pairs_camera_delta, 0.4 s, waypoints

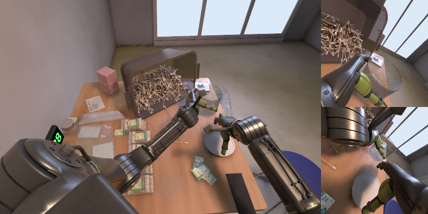R 236 120 678, 2 68 73, 5 -73 68, 96, tips 15 -22 117, 21 117 116, 4 121 115, -13 124 111, -29 119 90. L 214 -36 805, 80 1 59, 46 63 -63, 96, tips 15 30 112, 21 -122 114, 4 -122 115, -12 -123 111, -28 -115 94. Camera 603, 0 -71 -71

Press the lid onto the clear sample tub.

R: position x=+1 y=+13 z=+15 rotation rx=-1.3 ry=+1.0 rz=-1.0 thumb thumb_x=+0 thumb_y=-7 thumb_z=-4 index index_x=+0 index_y=+5 index_z=-3 middle middle_x=+0 middle_y=+1 middle_z=-1 ring ring_x=+0 ring_y=+0 ring_z=+0 little little_x=+0 little_y=+1 little_z=+0 | L: position x=+0 y=+0 z=+0 rotation rx=+0.0 ry=+0.0 rz=+0.0 thumb thumb_x=+0 thumb_y=-10 thumb_z=+7 index index_x=+0 index_y=+21 index_z=+12 middle middle_x=+0 middle_y=+20 middle_z=+10 ring ring_x=+0 ring_y=+20 ring_z=+10 little little_x=+0 little_y=+12 little_z=+9
